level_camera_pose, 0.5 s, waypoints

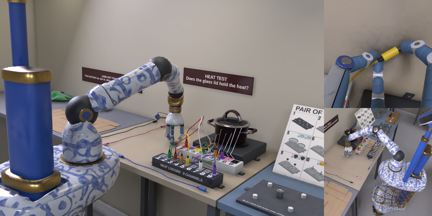R 80 572 1609, 1 100 -4, 78 2 62, 27, tips 0 -9 147, 40 25 146, -7 4 147. Base. Camera 590, 1 24 97, 100 -4 0
R520643652501600496578502562027t500500500i500500500m500500500 B500500500

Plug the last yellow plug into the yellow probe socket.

R520643652498599512578494562026i501499501m501500500
